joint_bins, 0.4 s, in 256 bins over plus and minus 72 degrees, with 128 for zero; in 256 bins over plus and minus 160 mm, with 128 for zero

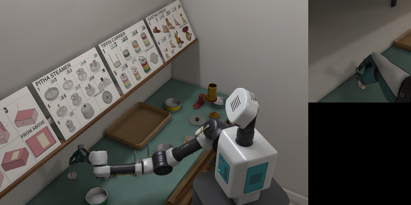R joints 40 19 53 -35 -56 125, 659 -533 157, 75 -18 -63, -23 -97 0, 0, tips 14 38 124, 16 59 125, 6 44 68, -10 40 60, -21 39 54. Torso joints 369. Base. Camera 691 872 1457, -27 -78 -57, -94 33 0

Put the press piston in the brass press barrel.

115 120 170 123 94 121 0 128 128 128 128 128 128 128 128 126 128 129 126 128 129 126 128 128 128 128
